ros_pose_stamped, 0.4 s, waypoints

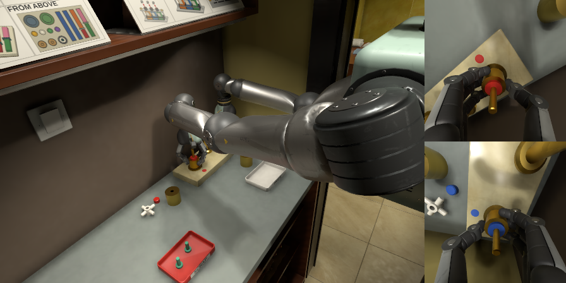R 717 -215 68, 0 -1 -100, 93 37 -1, 34, tips 0 -24 145, 23 15 145, 0 27 147, -23 16 145. L 697 16 67, -1 0 -100, 60 80 0, 34, tips 0 24 144, 23 -17 145, 0 -28 147, -23 -16 145. Base. Camera 13 564 664, 62 -60 -51, -73 -68 -9
right_pose: {position: {x: 0.7166, y: -0.2148, z: 0.0684}, orientation: {x: 0.563, y: 0.827, z: -0.006, w: 0.001}}
right_gripper: {position: 0.0335}
right_thumb: {thumb_x: 0.0000, thumb_y: -0.0244, thumb_z: 0.1446}
right_index: {index_x: 0.0230, index_y: 0.0150, index_z: 0.1451}
right_middle: {middle_x: 0.0000, middle_y: 0.0268, middle_z: 0.1470}
right_ring: {ring_x: -0.0230, ring_y: 0.0162, ring_z: 0.1453}
left_pose: {position: {x: 0.6967, y: 0.0164, z: 0.0675}, orientation: {x: -0.314, y: -0.950, z: 0.001, w: 0.003}}
left_gripper: {position: 0.0335}
left_thumb: {thumb_x: 0.0000, thumb_y: 0.0237, thumb_z: 0.1444}
left_index: {index_x: 0.0230, index_y: -0.0172, index_z: 0.1453}
left_middle: {middle_x: 0.0000, middle_y: -0.0276, middle_z: 0.1469}
left_ring: {ring_x: -0.0230, ring_y: -0.0164, ring_z: 0.1450}
base: {forward: 0.0000, left: 0.0000, turn_left: 0.000}

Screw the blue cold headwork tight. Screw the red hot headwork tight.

right_pose: {position: {x: 0.7160, y: -0.2134, z: 0.0689}, orientation: {x: 0.793, y: 0.609, z: -0.007, w: 0.005}}
right_gripper: {position: 0.0191}
right_thumb: {thumb_x: 0.0000, thumb_y: -0.0096, thumb_z: 0.1393}
right_index: {index_x: 0.0230, index_y: 0.0134, index_z: 0.1446}
right_middle: {middle_x: 0.0000, middle_y: 0.0140, middle_z: 0.1439}
right_ring: {ring_x: -0.0230, ring_y: 0.0129, ring_z: 0.1449}
left_pose: {position: {x: 0.6978, y: 0.0160, z: 0.0677}, orientation: {x: -0.598, y: -0.802, z: 0.005, w: 0.003}}
left_gripper: {position: 0.0188}
left_thumb: {thumb_x: 0.0000, thumb_y: 0.0109, thumb_z: 0.1406}
left_index: {index_x: 0.0230, index_y: -0.0143, index_z: 0.1434}
left_middle: {middle_x: 0.0000, middle_y: -0.0119, middle_z: 0.1430}
left_ring: {ring_x: -0.0230, ring_y: -0.0149, ring_z: 0.1447}
base: {forward: 0.0000, left: 0.0000, turn_left: 0.001}
